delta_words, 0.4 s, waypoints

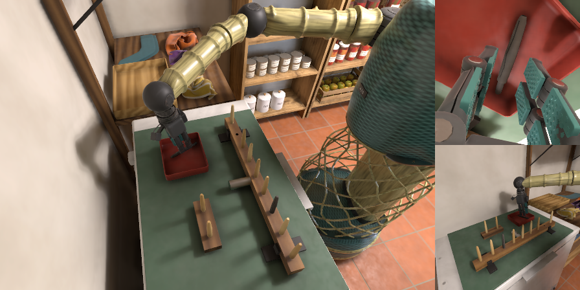R -134 663 578, 15 98 12, -61 0 79, 33. Camera 731, -1 76 65, 100 1 0

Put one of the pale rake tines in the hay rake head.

R right 12 up 68 near 25 tipnear 8 cw 1 tipleft 11 open 4
